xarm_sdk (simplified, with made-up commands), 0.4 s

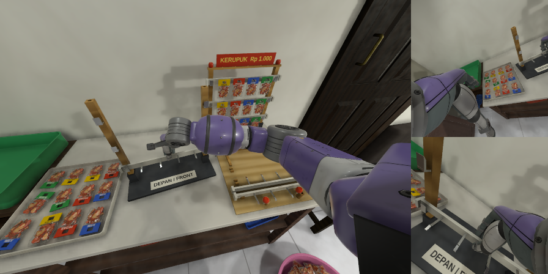R 588 -119 846, 5 13 -99, 99 -11 4, 14, tips 15 30 125, 20 59 126, 4 59 124, -13 56 122. L 356 343 1140, 0 0 -100, -100 0 0, 96, tips 15 12 123, 21 -106 124, 4 -106 125, -13 -107 122. Base. Head -32 40. Camera 172 -45 1274, 65 -41 -64, -53 -85 0
right.set_servo_cartesian([588.0, -119.1, 846.5, 177.8, -7.5, 83.8])
right.set_gripper_position(122)
right.move_thumb(14.9, 30.2, 125.0)
right.move_index(20.0, 59.5, 126.3)
right.move_middle(4.5, 58.6, 124.3)
right.move_ring(-13.1, 56.4, 122.2)
left.set_servo_cartesian([356.1, 342.8, 1140.0, 179.9, 0.0, -90.1])
left.set_gripper_position(850)
left.move_thumb(15.0, 12.0, 123.1)
left.move_index(21.1, -105.7, 124.2)
left.move_middle(4.0, -106.2, 125.3)
left.move_ring(-12.5, -106.9, 121.5)
base.move(0.0, 0.0, 0.0)
head.move(-32.2, 40.0)

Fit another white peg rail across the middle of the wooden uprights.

right.set_servo_cartesian([538.4, -143.4, 883.8, 177.2, -10.5, 98.1])
right.set_gripper_position(170)
right.move_thumb(14.9, 30.3, 124.5)
right.move_index(21.0, 63.5, 125.3)
right.move_middle(4.5, 64.0, 125.1)
right.move_ring(-12.1, 65.4, 121.3)
left.set_servo_cartesian([356.1, 342.6, 1139.9, 179.9, 0.0, -90.1])
base.move(0.0, 0.2, 0.0)
